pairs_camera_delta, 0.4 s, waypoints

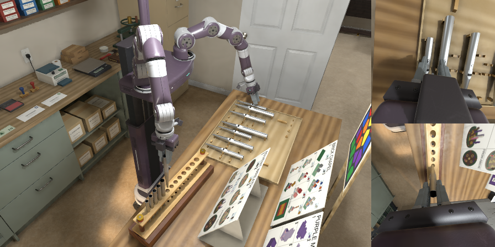R -81 141 1101, -2 81 58, 90 26 -33, 20. L 483 -152 1868, 37 85 37, -52 52 -68, 31. Base. Camera 1147, 0 -77 -63

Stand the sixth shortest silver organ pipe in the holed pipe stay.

R: position x=+0 y=+0 z=+0 grip=-10 | L: position x=+9 y=-4 z=+9 rotation rx=+2.0 ry=-1.8 rz=-1.0 | base forward=+0 left=+0 turn_left=+0.0
